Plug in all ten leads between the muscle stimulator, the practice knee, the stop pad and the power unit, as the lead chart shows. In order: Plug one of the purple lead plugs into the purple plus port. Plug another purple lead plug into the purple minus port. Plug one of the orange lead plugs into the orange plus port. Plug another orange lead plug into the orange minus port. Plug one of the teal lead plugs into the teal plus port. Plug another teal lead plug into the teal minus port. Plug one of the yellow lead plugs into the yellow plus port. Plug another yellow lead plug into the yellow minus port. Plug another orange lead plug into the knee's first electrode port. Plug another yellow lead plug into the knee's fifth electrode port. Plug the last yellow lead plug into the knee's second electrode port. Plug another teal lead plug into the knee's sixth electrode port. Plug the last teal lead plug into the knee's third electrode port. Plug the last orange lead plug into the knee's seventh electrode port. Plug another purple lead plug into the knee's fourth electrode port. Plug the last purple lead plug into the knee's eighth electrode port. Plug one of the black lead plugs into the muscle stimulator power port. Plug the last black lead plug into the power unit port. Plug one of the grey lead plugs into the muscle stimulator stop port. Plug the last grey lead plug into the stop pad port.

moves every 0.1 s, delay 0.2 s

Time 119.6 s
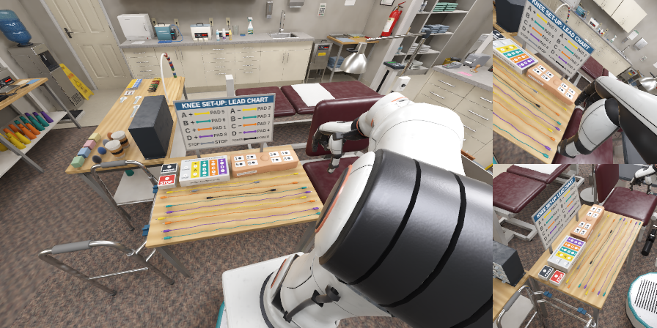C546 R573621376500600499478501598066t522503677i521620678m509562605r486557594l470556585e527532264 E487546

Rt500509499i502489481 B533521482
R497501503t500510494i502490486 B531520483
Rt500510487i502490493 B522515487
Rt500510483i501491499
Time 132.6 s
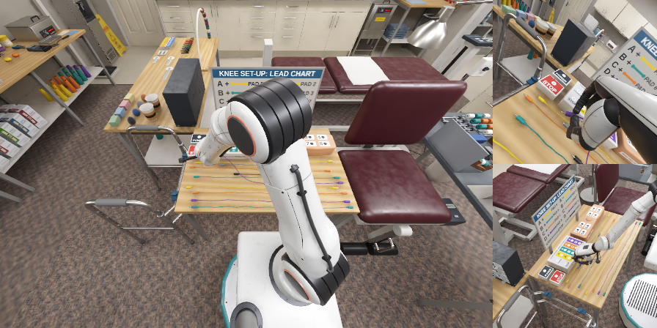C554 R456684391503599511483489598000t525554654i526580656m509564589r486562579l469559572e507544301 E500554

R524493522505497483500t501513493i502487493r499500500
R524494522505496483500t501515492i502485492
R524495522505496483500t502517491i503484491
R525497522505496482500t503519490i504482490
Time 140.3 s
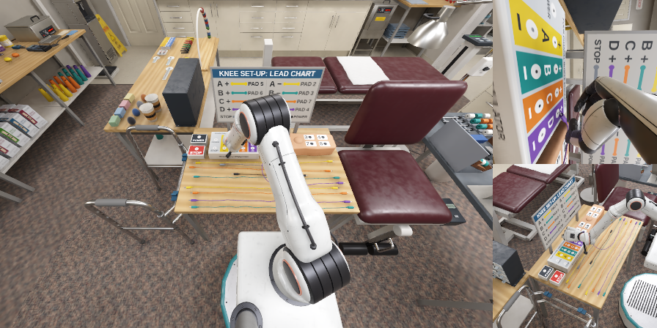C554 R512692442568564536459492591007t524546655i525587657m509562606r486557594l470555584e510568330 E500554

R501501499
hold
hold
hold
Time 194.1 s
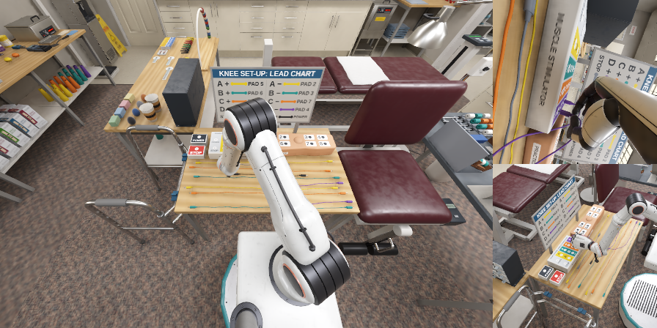C554 R511691424578539549449494586000t524555655i526577657m509562605r486557594l470556585e501569326 E500554

Rt500504498i500495497m500500498r500500498l500500498
Rt501504498m500500497r500500497l500500497
Rm500500496r500500497
Rl500500498
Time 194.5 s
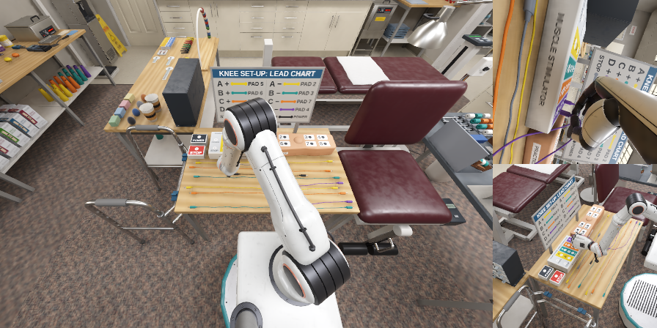C554 R511691424578539549449494586000t524555654i526575657m509562604r486557593l470556584e501569326 E500554

Rr500501498
Rm500500499
R500500499
hold
R500502499
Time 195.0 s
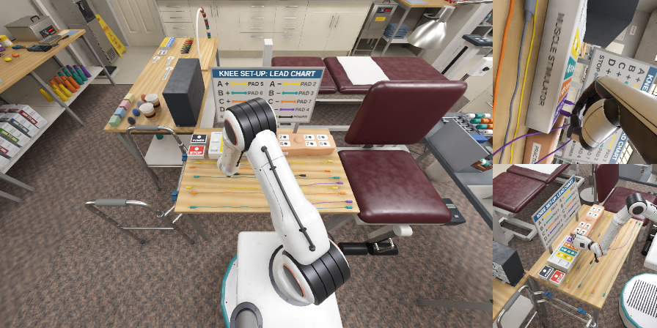C554 R511691424578539549449494586000t524555654i526575657m509562601r486558589l469556581e501569326 E500554

R500505498
R501507497t502505498i501495498m500500499r500500499l501501499
R502508496
R502510495t502507497i501493497m500500498r500500498l501501498
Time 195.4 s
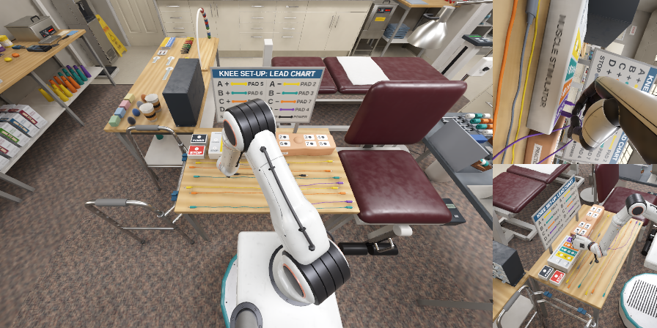C554 R510691424578539549449494586000t523555655i526575657m509562601r486558589l469556581e501570327 E500554

R502511494
R503510496i502492496m500500498
R504508498t502508496i502491495m500500498r499500499l500500499
R504508497
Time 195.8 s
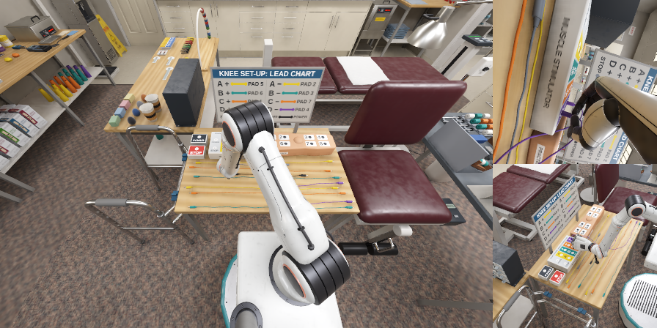C554 R510693423578539549449493586000t524556655i526576657m509562599r486558587l470557579e500571327 E500554

Rt502509495i502490494m500500498r500501498l500500499
hold
Rt502510495i502489494l501500499
R503508496
Rt502511494i502487493m500500499r499500499l500501499
R503507497t502509496i502490495
R503503498t501503499i501497499r500500499l501500500
R501498499t500499500i500501500m500500501r501500501l501499501
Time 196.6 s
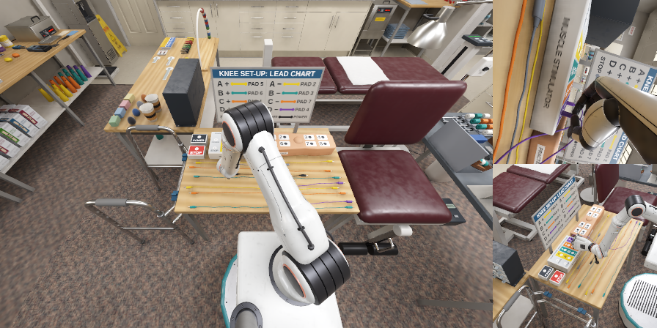C554 R510693424578539549449493586000t524556654i526576657m509562596r486559585l470557578e500571328 E500554

R493494494t500498500
R484490487500500500500t500497500i500502500
R474487477499501504500t500495500i499506500m500500502r500500502l500500501
R470487471498502508500t500495500i499507500m500500503r499499503l500500502
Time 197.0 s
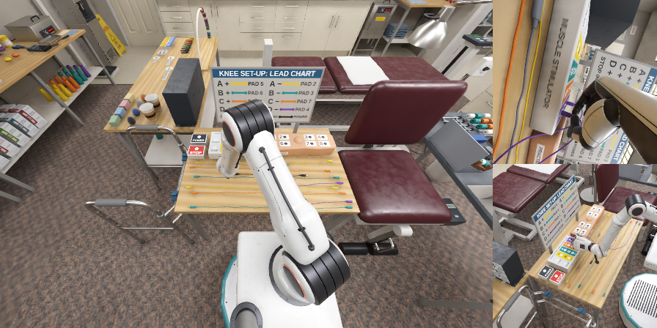C555 R509692422578539549449494586000t524555654i526577657m509562596r487559586l470557578e500570326 E500554

R471489471496503512500r499498504
R477493474495504515500t501498500m499500503r500498504l500500502
R480495477495504517500m499500503r500500503l500500502
R481496477494505518500m500500503r500500503l500500502
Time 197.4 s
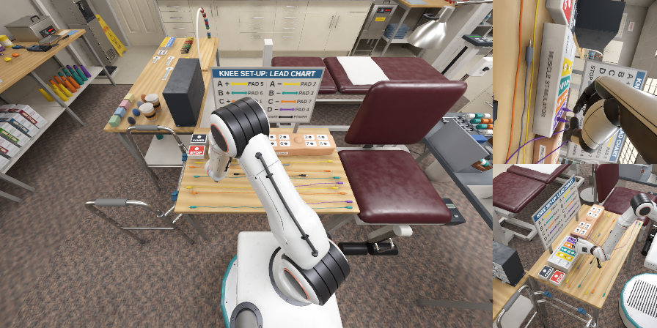C554 R496688411574549546452491587002t524550655i526583657m509562599r486557589l469557580e496562317 E500554

R481496477494505518500m500500503l500500502
R482496478495504517500i500500499m500500503r500500502l501500502
R482497477495504517500m500500503
R481498477494504517500l501499501
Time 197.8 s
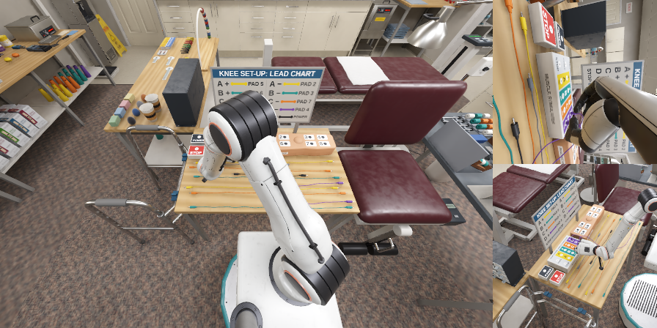C554 R488687402563567538459487590003t524549655i525584657m509562602r486557592l469557582e498554309 E500554

R481499477494504517500l500499501
R482499478494504517500l500499501
R483499478494504517500
R482499478495504518500
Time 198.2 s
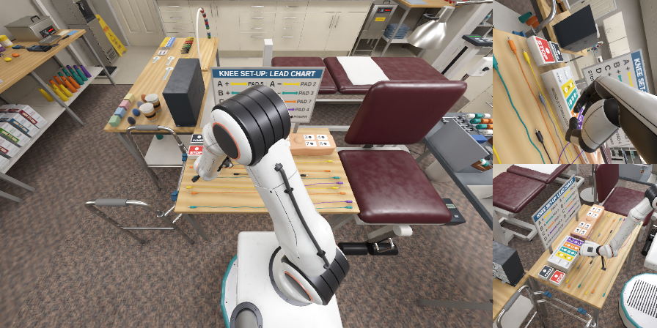C554 R477688391544586528470485594003t525549655i526585656m509562605r486557594l470556584e501547302 E500554

R482500478495504518500
R482501477494504517500
R482502477494504517500
R482503478494504517500
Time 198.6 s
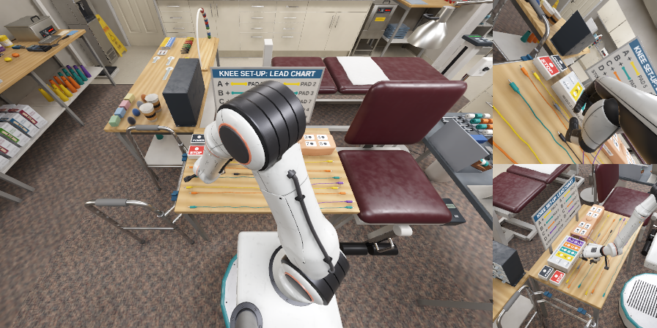C554 R467688381521596519479485597003t525549655i526585656m509562605r486557594l469555584e505543297 E500554

R484503479495503517500
R485503480496503516500
R486504481495503514500
R487504484495503513500
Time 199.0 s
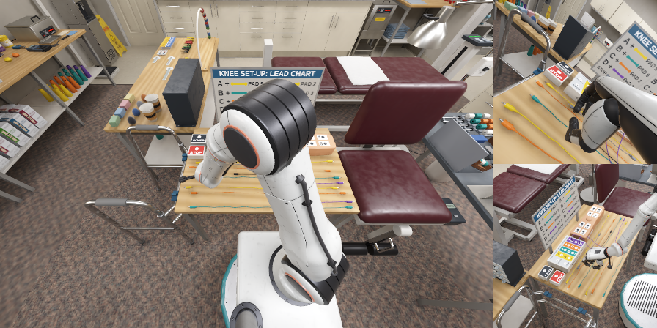C554 R458690371498599511488489599003t525549655i526585656m509562605r486557594l469555584e506541294 E500554

R489504485496503512500
R489505485497502512500
R489506486497502511500
R489508487497502511500
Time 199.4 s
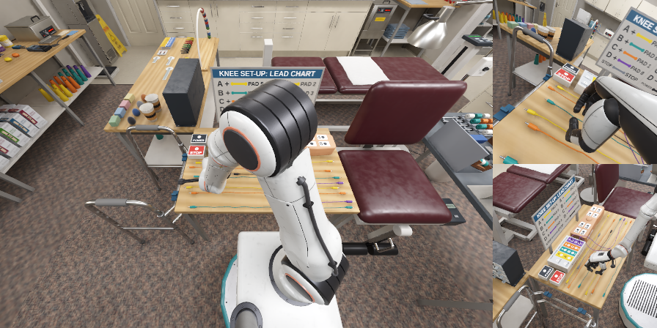C554 R451692363479598506495493600003t525549655i526585656m509562605r486557594l469555584e506541293 E500554

R489511487497502511500
R489515486497502510500
R491520488497502508500
R494525491498501507500
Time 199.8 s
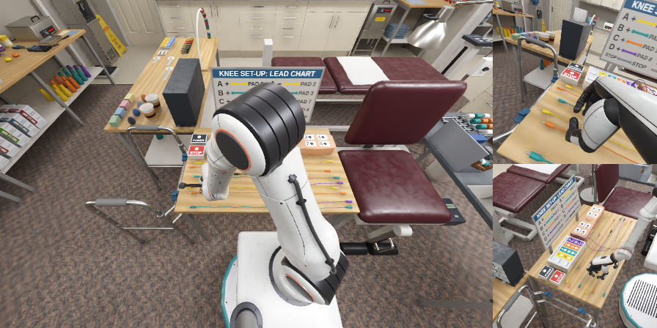C554 R445696357463593503499497600003t525549655i526585656m509562605r486557594l469555584e503543295 E500554

R497523496
R500517498
R501508500
hold
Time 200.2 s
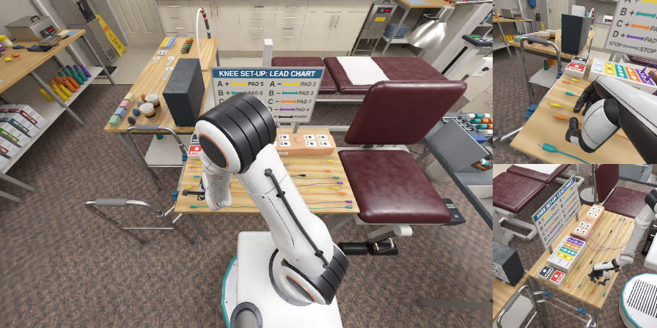C554 R441705353455589500501500600003t525549655i526585656m509562605r486557594l469555584e495551301 E500554

R501499500
hold
R499500500
R491505502
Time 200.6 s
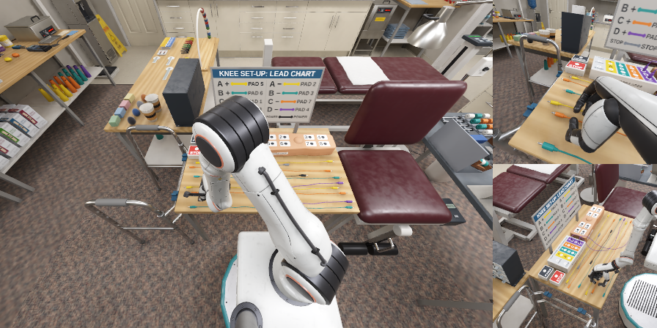C554 R441708353455589501501500600003t525549655i526585656m509562605r486557594l469555584e493553302 E500554

R483511505
R479515506500499500500
R480517506500498500500
R488516503
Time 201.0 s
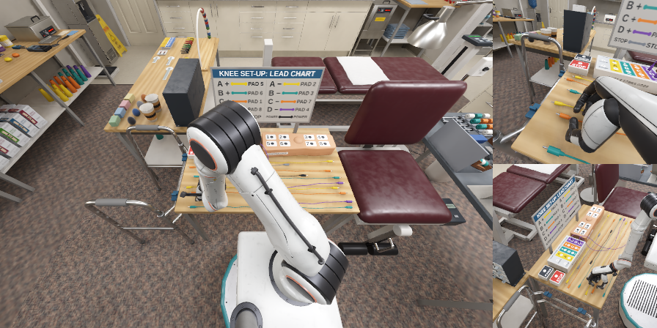C554 R437710354455589500501500600003t525549655i526585656m509562605r486557594l469555584e490555304 E500554

R496513501
R501506499
Rt499500501
R501502499t499501500i500499500
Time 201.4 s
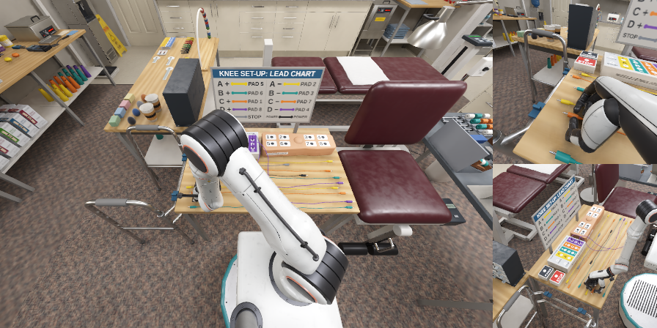C554 R431717356455589499499500600002t525549654i526584656m509562605r486557594l469555584e485562307 E500554

Rt499503499i500497499m500500497r500501497l501501498
Rt500505498i501495498m500499495r500500496l501501496
Rr500500496
Rt499502500i500498500m500500495r500500496l501501496
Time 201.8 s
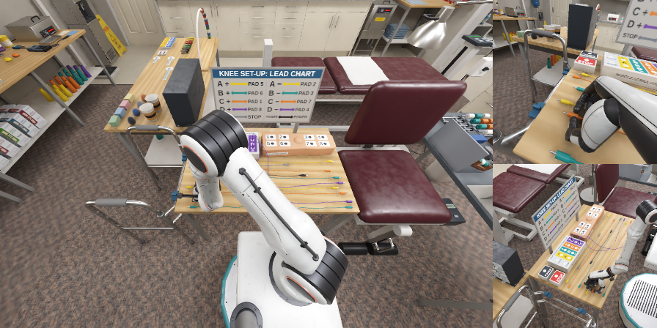C554 R431717356455589500499500600001t525550653i526584656m509562604r486557593l470556584e485562307 E500554

Rm500500495r500500496l501501497
Rr500500496l500501497
Rm500500496r500501496l500501497
Rm500501496r499501496l500501497
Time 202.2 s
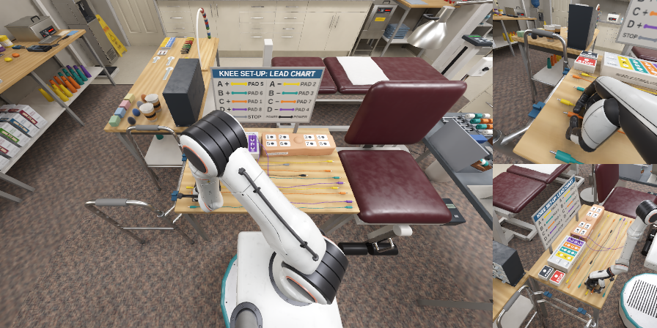C554 R431718356455589500499500600000t525552653i526581655m509561597r486557587l470557578e485562307 E500554

hold
R501499500t500505499i501495498m500501499r499502498
R501492500t501511496i502489495r500502500
R502483500t502516493i503485492m500501499r500502499l500500499
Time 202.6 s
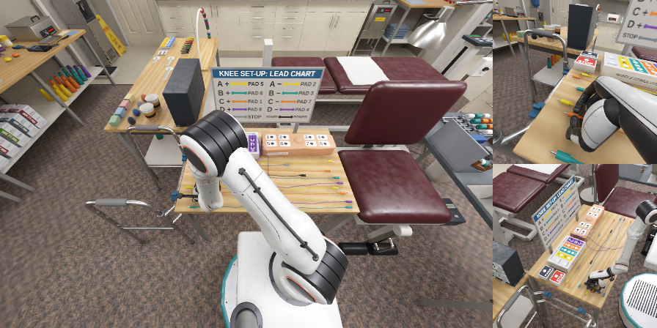C554 R431718356455589500499500600000t525552653i526581655m509562593r486558583l469558575e485562307 E500554

R503472502501499499500t501512495i502489495m500501497r500502498l500501498
R504467504501499496500t500507497i501493497r500501497l500501497
R505467506501498494500t501509496i502491496m500501498r499501497
R506471508502498492500t501511495i502489495
